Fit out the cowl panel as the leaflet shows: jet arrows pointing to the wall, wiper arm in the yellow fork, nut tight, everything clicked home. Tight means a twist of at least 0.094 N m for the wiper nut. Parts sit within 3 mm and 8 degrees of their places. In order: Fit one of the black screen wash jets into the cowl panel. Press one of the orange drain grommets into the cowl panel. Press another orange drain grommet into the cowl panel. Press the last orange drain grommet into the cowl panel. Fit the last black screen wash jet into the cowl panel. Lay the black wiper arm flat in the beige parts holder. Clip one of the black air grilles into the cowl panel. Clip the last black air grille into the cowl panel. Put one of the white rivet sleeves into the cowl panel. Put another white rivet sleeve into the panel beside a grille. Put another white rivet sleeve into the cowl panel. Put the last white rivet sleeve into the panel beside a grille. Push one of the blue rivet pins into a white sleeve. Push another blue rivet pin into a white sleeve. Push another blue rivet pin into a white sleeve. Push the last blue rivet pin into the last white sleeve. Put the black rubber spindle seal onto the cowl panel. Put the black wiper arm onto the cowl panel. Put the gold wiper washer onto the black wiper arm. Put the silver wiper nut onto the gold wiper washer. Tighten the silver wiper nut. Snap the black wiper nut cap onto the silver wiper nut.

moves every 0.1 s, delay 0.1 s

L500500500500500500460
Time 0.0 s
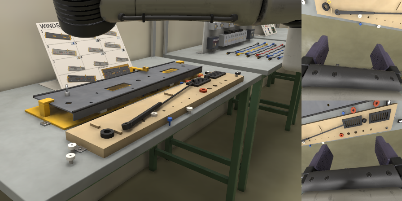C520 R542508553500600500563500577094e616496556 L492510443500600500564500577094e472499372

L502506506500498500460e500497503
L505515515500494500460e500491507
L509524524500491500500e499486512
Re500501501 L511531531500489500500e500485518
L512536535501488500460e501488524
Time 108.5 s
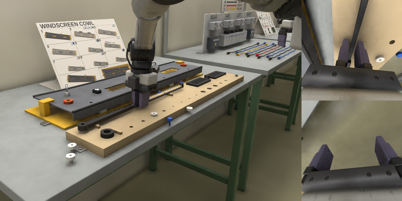C520 R665549584500600500593500538094e745517573 L492583468498600498578500437021e508486407

hold
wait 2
L500486500
L500473501500501500540
L500468506499508500540
L500472512499517500540e503500495
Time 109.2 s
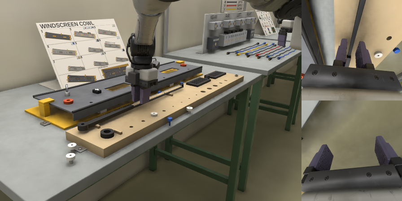C520 R665549585500600500593500538094e745517573 L493578468497600498578501437022e510484405

L500474521499525501540
L500474527499530501540
L500474530499532501540
L500474532500532501500
L500475532500532501500
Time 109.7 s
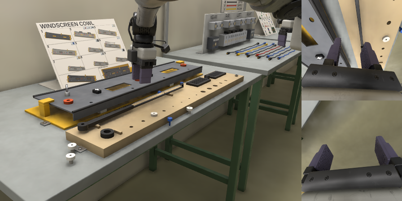C520 R665549585500600500593500538094e745517573 L493562481495600498538500407054e508487407

L500476532500532502500
L500476532500532502500
L500477532500532502500
L500478529500532501500
L500481526500531501500
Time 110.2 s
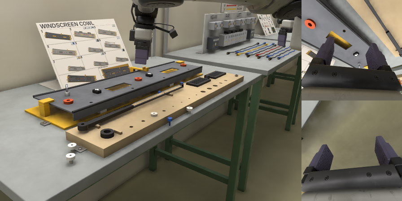C520 R665549584500600500593500538094e745517573 L493550496492600501486500401071e504492415

L500484521501528501500
L501489515501522501500
L500494508500513501500
L500498503
hold
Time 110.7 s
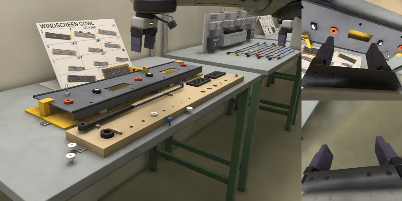C520 R665549584500600500593500538094e745517573 L493543505491599505445500417071e502495421

hold
hold
L501503498499492498500
L502505495498483496500
L502507494498476494500
L503507494498473493500
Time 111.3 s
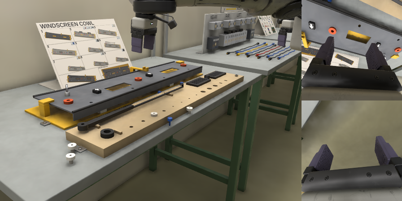C520 R665549585500600500593500538094e745517573 L493544505493600503455500411071e502495422

L503508494498471492500
L503509493499470492500
L504510493500470492500
L504511492500471492500
L504512492501471492500
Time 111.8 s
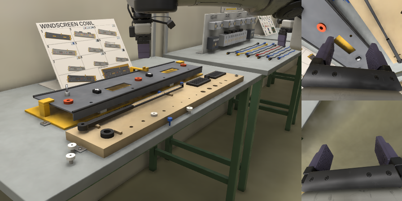C520 R665549584500600500593500538094e745517573 L495549501508600501511501401071e502494419

L504512492502470493500
L504512491503470493500
L504513492504471493500
L504513492505471493500e507492483
L504512492506471494500
